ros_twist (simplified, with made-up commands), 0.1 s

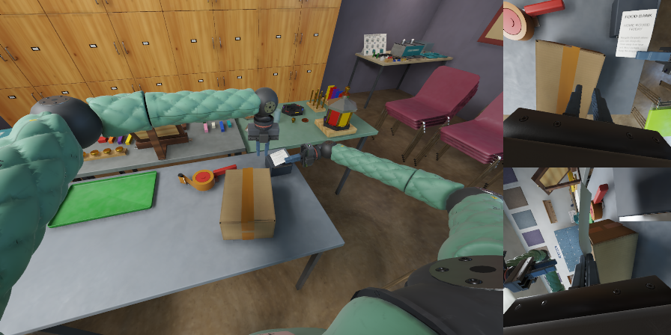R 737 -401 160, 10 98 -14, -2 -14 -99, 0. L 694 -253 278, 0 0 -100, -29 -96 0, 20. Base. Camera 144 -33 751, 69 -22 -69, -31 -95 0

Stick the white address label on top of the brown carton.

right_twist: {linear: {x: -0.137, y: 0.166, z: 0.098}, angular: {x: -0.02, y: -0.01, z: -0.17}}
right_gripper: {position: 0.000}
left_twist: {linear: {x: 0.000, y: 0.000, z: 0.000}, angular: {x: 0.00, y: 0.00, z: 0.00}}
left_gripper: {position: 0.020}
cmd_vel: {linear: {x: 0.000, y: 0.000}, angular: {z: 0.00}}
